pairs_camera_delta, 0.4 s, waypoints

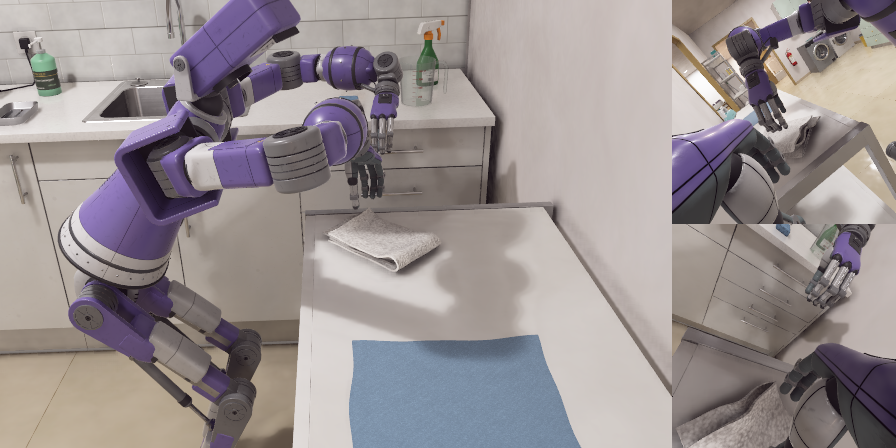R 57 -58 1500, 7 94 32, 37 -32 87, 61, tips 15 9 124, 21 85 125, 4 85 125, -13 85 121. L 108 -194 1716, 0 98 21, 13 -21 97, 45, tips 15 -17 124, 21 -77 125, 4 -77 125, -12 -77 122. Camera 712, -3 -89 -45

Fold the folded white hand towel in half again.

R: position x=-4 y=+5 z=-1 rotation rx=-3.7 ry=-32.5 rz=-12.6 grip=+1 thumb thumb_x=+0 thumb_y=+0 thumb_z=+0 index index_x=+0 index_y=+0 index_z=+0 middle middle_x=+0 middle_y=+0 middle_z=+0 ring ring_x=+0 ring_y=+0 ring_z=+0 | L: position x=+0 y=+0 z=+0 grip=-1 thumb thumb_x=+0 thumb_y=+0 thumb_z=+0 index index_x=+0 index_y=-1 index_z=-1 middle middle_x=+0 middle_y=+0 middle_z=+0 ring ring_x=+0 ring_y=+1 ring_z=+0
